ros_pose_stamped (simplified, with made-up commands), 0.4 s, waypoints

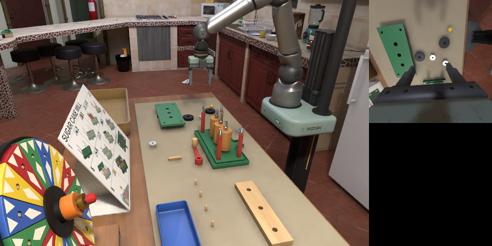R 505 -18 194, 0 0 -100, -100 4 0, 80. Base. Camera 854 1173 592, -20 -87 -45, -98 22 1
pose: {position: {x: 0.5051, y: -0.0184, z: 0.1937}, orientation: {x: -0.692, y: 0.722, z: 0.000, w: 0.001}}
gripper: {position: 0.0804}
base: {forward: 0.0000, left: 0.0000, turn_left: 0.000}

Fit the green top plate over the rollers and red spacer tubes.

pose: {position: {x: 0.5288, y: -0.0224, z: 0.1694}, orientation: {x: -0.658, y: 0.725, z: -0.151, w: 0.136}}
base: {forward: -0.0001, left: -0.0003, turn_left: 0.000}
